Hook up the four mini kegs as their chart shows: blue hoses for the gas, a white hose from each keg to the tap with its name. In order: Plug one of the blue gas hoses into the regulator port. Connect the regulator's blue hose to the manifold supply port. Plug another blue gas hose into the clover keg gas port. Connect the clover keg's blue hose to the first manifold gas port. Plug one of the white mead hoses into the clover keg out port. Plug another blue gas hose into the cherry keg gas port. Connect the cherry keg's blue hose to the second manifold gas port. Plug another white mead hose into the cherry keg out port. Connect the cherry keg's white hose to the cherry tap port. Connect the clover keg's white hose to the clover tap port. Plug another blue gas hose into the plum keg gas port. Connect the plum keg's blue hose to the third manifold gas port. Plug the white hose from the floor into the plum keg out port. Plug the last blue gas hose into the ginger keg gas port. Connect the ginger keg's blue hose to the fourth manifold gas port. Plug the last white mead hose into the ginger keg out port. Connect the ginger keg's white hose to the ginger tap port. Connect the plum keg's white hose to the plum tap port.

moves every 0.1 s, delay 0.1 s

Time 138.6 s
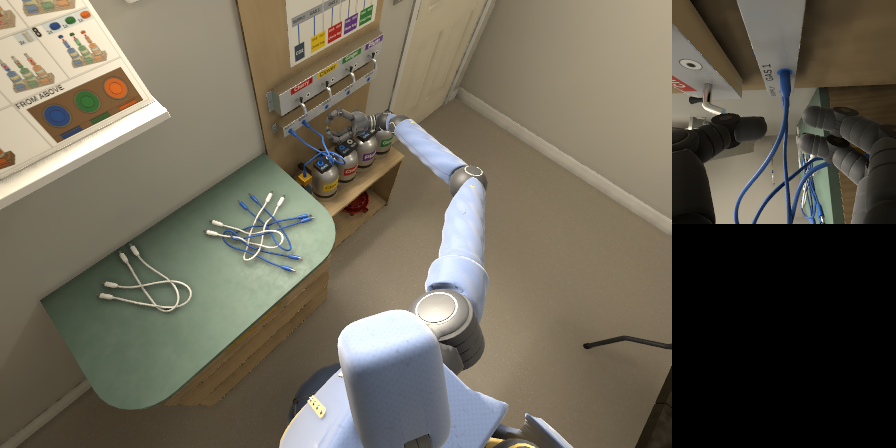C561 R503760514401500484502600490032t500472658i515527660m485526660e618715409

R547468487
R539457479
R532450473t500503500i500497500m500497500
R528447469499500496500t500504499i500497499m500498499e546461476
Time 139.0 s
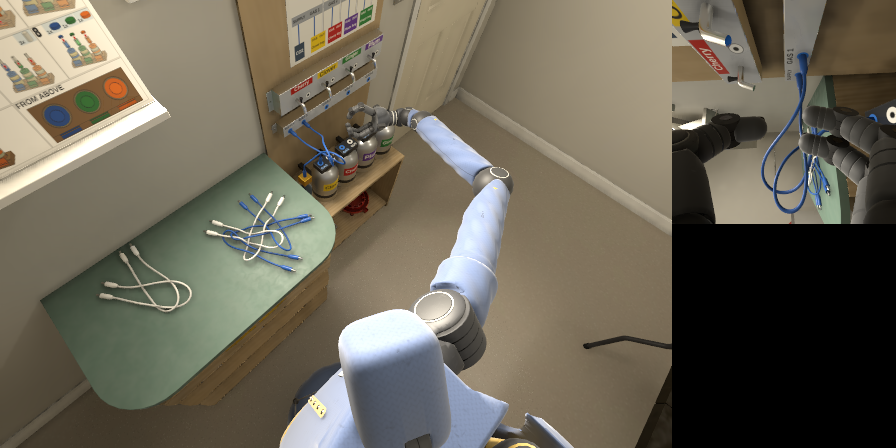C561 R522746508401501484502600490032t500472658i515527660m485526660e637706401

R526448467499500492500t500503500i500497500m500498500
R522454469499501487500t500503499i500497499m500497499
R517464474498501483500t500500501i500499500m500499500
R515470476498502481500t500501499i500498499m500498499
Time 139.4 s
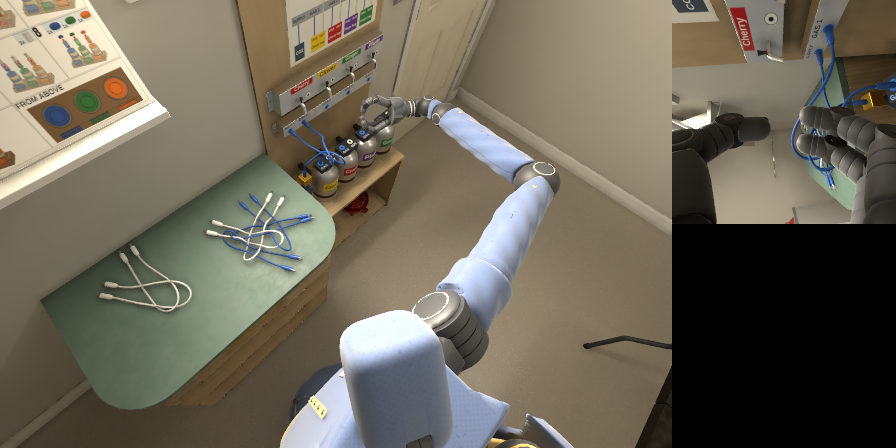C561 R532727497402514485516598489025t500476658i515523660m485523659e654681392

R514473476498502480500t500499501i500501501m500501501
R513475476498502479500
R511477477498502479500m500501501
R511478477498502478500
